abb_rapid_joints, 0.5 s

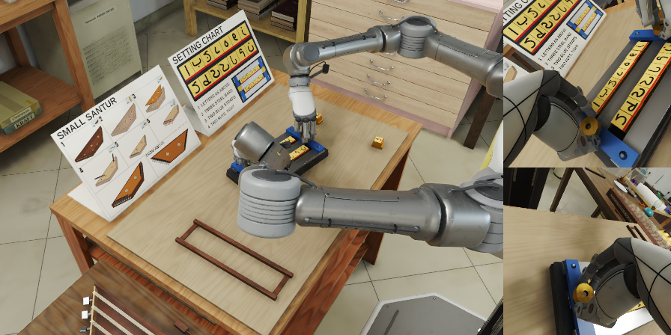R joints 76 42 -69 82 121 -82 -80, 627 -96 893, 0 -1 -100, -65 76 -1, 24, tips 15 30 134, 26 70 135, 7 70 135, -11 44 63. L joints 88 59 -104 109 59 -29 52, 675 130 895, -2 -4 -100, -78 62 0, 24, tips 15 -30 134, 26 -70 135, 6 -71 134, -11 -45 63. Torso joints 677. Base. Camera 115 921 1843, 41 -59 -70, -82 -57 0
T_ROB_R: MoveAbsJ [76.1,41.7,-68.9,81.5,120.9,-81.6,-79.6], vmax, fine, tool0;
T_ROB_R: g_MoveTo 24.0;
T_ROB_R: Set_thumb [15.2,29.8,133.9];
T_ROB_R: Set_index [26.2,69.5,135.2];
T_ROB_R: Set_middle [6.8,70.4,135.1];
T_ROB_R: Set_ring [-10.7,44.3,63.4];
T_ROB_L: MoveAbsJ [87.9,58.6,-104.0,109.3,58.8,-29.0,52.0], vmax, fine, tool0;
T_ROB_L: g_MoveTo 24.0;
T_ROB_L: Set_thumb [15.2,-30.0,133.7];
T_ROB_L: Set_index [25.7,-69.6,134.8];
T_ROB_L: Set_middle [6.0,-70.7,134.3];
T_ROB_L: Set_ring [-10.7,-44.5,63.3];
Set_torso [677.2];
Set_base [0.0,0.0,0.0];

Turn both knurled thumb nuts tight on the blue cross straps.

T_ROB_R: MoveAbsJ [74.5,51.5,-72.5,97.1,112.8,-57.1,-46.5], vmax, fine, tool0;
T_ROB_R: g_MoveTo 8.3;
T_ROB_R: Set_thumb [16.2,53.9,125.9];
T_ROB_R: Set_index [24.0,57.5,131.1];
T_ROB_R: Set_middle [5.8,58.4,130.1];
T_ROB_R: Set_ring [-10.7,46.9,60.3];
T_ROB_L: MoveAbsJ [86.0,55.8,-92.9,97.0,111.9,-35.1,-21.8], vmax, fine, tool0;
T_ROB_L: g_MoveTo 9.0;
T_ROB_L: Set_thumb [16.2,-52.8,126.6];
T_ROB_L: Set_index [23.7,-59.1,131.3];
T_ROB_L: Set_middle [6.0,-59.9,130.0];
T_ROB_L: Set_ring [-10.7,-47.1,60.2];
Set_torso [675.5];
Set_base [-0.1,0.1,0.0];
